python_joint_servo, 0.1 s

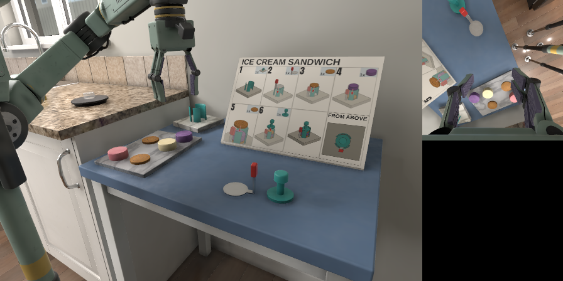R joints 10 117 66 104 56 104 16, 358 -386 225, 0 0 -100, -64 77 0, 75. Torso joints 566. Base. Camera -221 -557 338, 92 16 -37, 15 -99 -5
arm.servo_j([0.176, 2.049, 1.145, 1.814, 0.983, 1.820, 0.282])
arm.gripper.move(0.075)
torso.move(0.566)
base.move(0.000, 0.000, 0.000)

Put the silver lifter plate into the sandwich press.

arm.servo_j([0.279, 2.047, 1.213, 1.743, 1.021, 1.802, -0.063])
arm.gripper.move(0.048)
torso.move(0.565)
